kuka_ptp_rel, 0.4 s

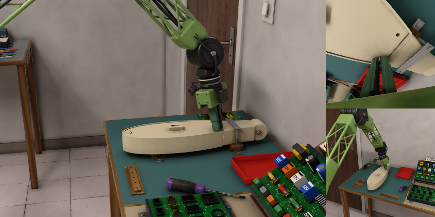R joints 2 47 90 -16 34 55, 984 -68 867, 16 -16 -97, 70 71 0, 8. Torso joints 594. Base. Camera 583 -1248 1414, 18 92 -36, 98 -19 0

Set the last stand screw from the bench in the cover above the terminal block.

PTP_REL {A1 -0.01, A2 0.05, A3 -0.08, A4 -0.14, A5 -0.03, A6 0.12}
GRIP(11.8)
